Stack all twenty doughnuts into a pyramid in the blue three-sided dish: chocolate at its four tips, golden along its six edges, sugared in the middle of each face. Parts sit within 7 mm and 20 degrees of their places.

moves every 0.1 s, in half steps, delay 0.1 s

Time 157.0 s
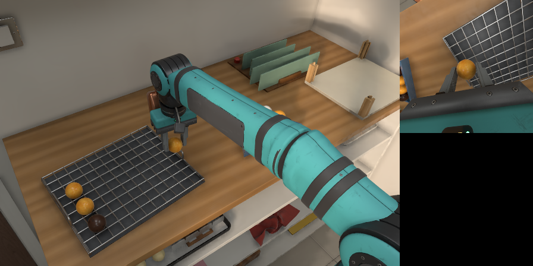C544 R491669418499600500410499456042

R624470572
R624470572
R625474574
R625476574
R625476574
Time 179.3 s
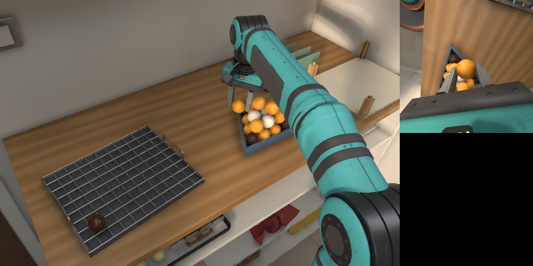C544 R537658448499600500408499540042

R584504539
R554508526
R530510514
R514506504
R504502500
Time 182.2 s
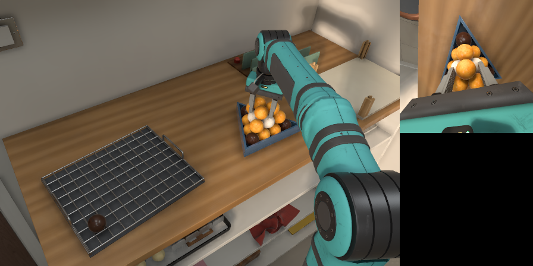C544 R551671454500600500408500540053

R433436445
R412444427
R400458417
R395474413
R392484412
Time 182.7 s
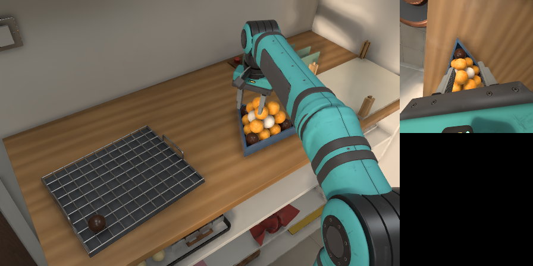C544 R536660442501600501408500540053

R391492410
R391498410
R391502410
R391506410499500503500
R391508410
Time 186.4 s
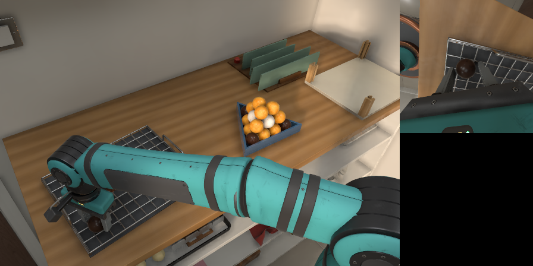C544 R440690365500600500408500540053

hold
hold
hold
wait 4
R505494502
R514478509498500501500
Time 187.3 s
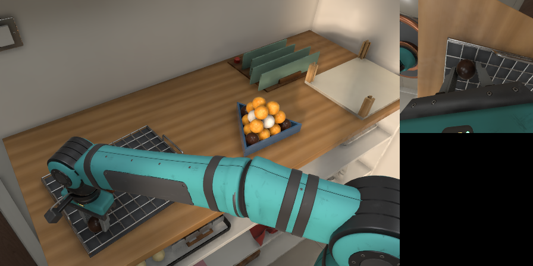C544 R440690365500600500408500540042

R528462519
R553446540
R575438560
R592438576
R602440582
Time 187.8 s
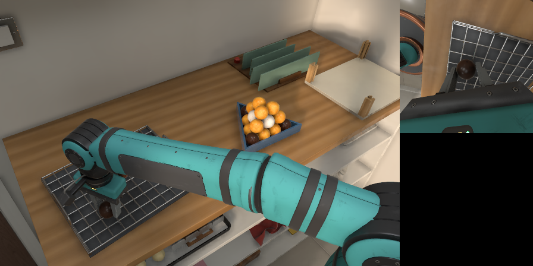C544 R450680374499600499408500540042

R606446584
R607450586
R608454588
R608456588
R609458587
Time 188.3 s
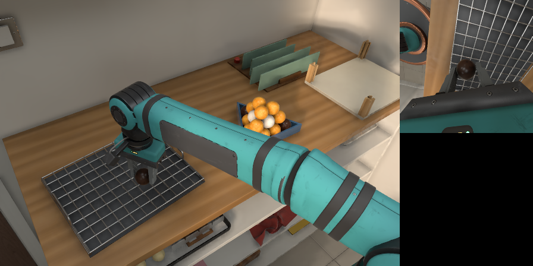C544 R472670392499600499408499540042

R609458587
R610460589
R610462589
R610464589
R610464589
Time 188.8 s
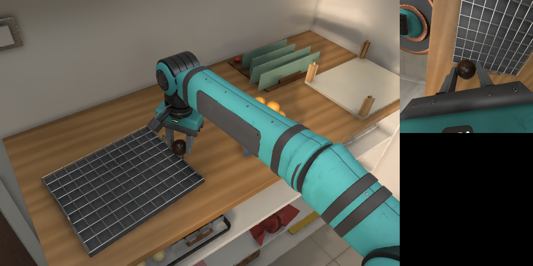C544 R494663410499600499408499540042

R611464590
R611466590
R609468591
R611470590
R611470590
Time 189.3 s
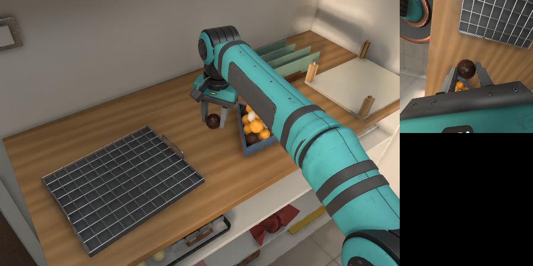C544 R517656429499600499408499540042

R611472590
R611474590
R611476590
R611478590
R608484588
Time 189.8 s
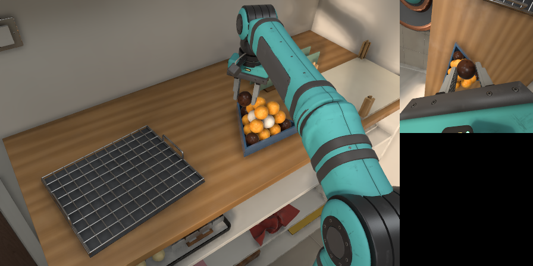C544 R540651448499600499408499540042

R595492577
R577498561
R550504539
R527506522
R511506508
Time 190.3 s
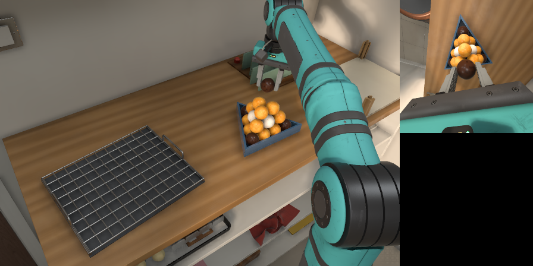C544 R555651460499600499408499540042

hold
hold
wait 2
R498502496
R498518496
R497536495501498497500
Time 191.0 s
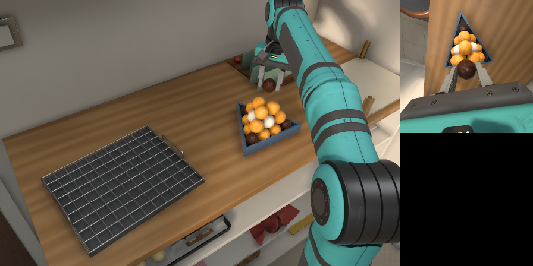C544 R555652460499600500408500540042

R497550495
R496552497
R498544496
R499532498
R500518496
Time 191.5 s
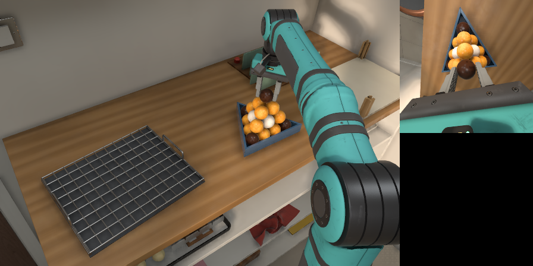C544 R555662460501600500408501539042

R499508498
hold
R499500498500500500510
hold
hold
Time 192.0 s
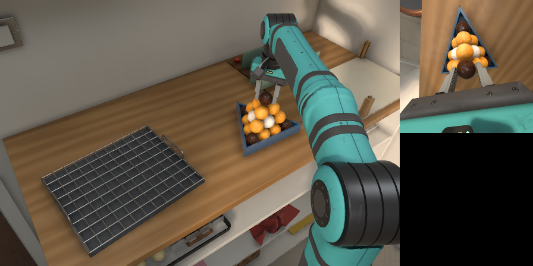C544 R555664460501600500408501539052

hold
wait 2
R500492496
R500474496501502502500
R500450491
R500418482
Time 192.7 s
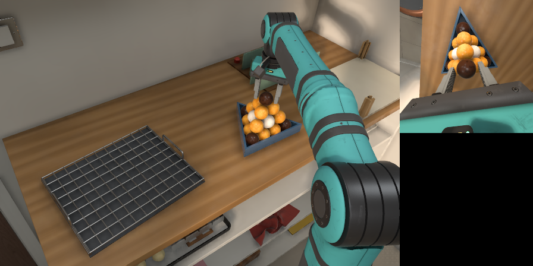C544 R555661460500600500408500540052

R500394466
R501384445
R501390429
R503412424
R502438431
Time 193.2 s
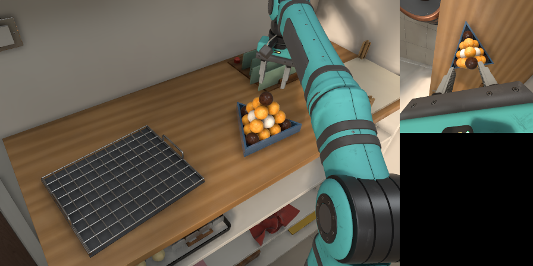C544 R555640450500600500408500540052

R502462449
R500480466500500500500
hold
R500496491
hold
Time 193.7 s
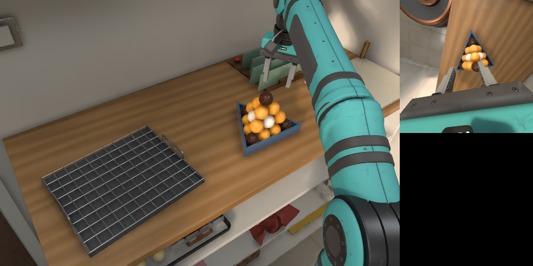C544 R555635443500600500408500540052

hold
hold
hold
hold
hold
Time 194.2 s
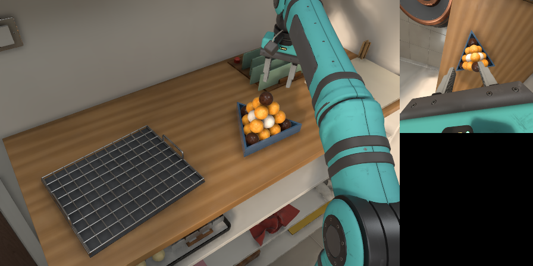C544 R555635443500600500408500540052

hold
hold
hold
hold
hold
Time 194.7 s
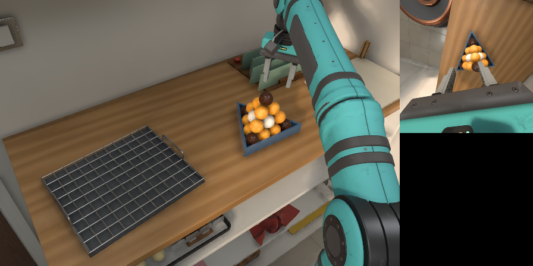C544 R555635443500600500408500540052

done
